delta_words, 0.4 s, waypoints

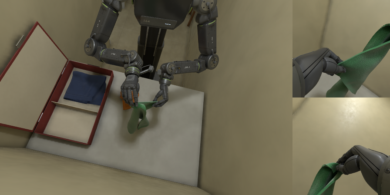R 13 557 183, 16 47 -87, -28 -82 -50, 1, tips 13 32 105, 19 45 106, 4 46 107, -10 38 102, -23 40 92. L 112 721 236, -70 46 -54, -59 4 80, 0, tips 11 -35 105, 19 -45 106, 2 -43 106, -10 -38 102, -23 -40 92. Base. Camera 1097, 9 93 35, 99 -10 0

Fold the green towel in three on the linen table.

R left 15 down 6 away 9 tipnear 1 cw 6 tipright 13 close 1t504536479i496475487m500487493r500500500l500500500 L right 24 up 22 tipnear 1 ccw 1 tipright 1t507461477i496523489m502512493r500500500l500500500 B500500500
